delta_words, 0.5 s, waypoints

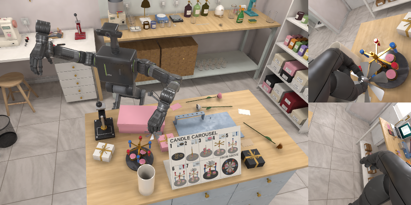R -609 732 1098, 0 100 0, -21 0 -98, 96, tips 15 -12 123, 21 106 124, 4 106 125, -13 107 122, -28 104 102. L 17 971 842, -1 100 0, 57 0 82, 2, tips 16 -36 124, 15 -61 125, 7 -45 63, -10 -43 56, -22 -42 51. Base. Camera 1186, 1 67 74, 100 -2 0

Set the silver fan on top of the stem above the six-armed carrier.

R left 2 tipaway 0 L left 78 down 6 near 49 ccw 7 close 2t501485495i503515495m500500500r500500500l500500500 B500500500
